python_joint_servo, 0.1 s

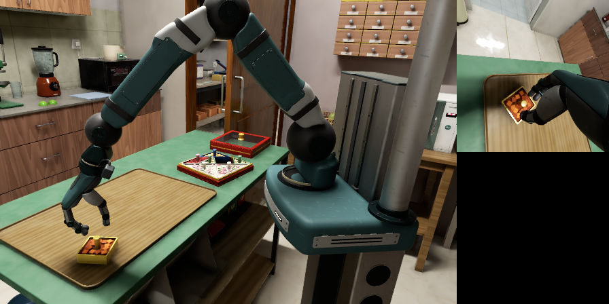R joints 0 33 107 22 -7, 574 13 91, -32 -7 -95, 94 10 -32, 36, tips 15 21 125, 21 72 125, 4 73 126. Torso joints 621. Base. Camera 354 680 519, -13 -93 -34, -99 12 4
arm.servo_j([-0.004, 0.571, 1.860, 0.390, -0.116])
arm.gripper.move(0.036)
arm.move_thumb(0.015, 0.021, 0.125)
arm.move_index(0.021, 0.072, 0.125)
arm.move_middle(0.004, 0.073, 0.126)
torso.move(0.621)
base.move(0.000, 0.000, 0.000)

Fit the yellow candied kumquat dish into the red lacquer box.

arm.servo_j([0.002, 0.607, 1.860, 0.354, -0.113])
arm.gripper.move(0.025)
arm.move_thumb(0.015, 0.028, 0.125)
arm.move_index(0.021, 0.067, 0.125)
arm.move_middle(0.004, 0.067, 0.126)
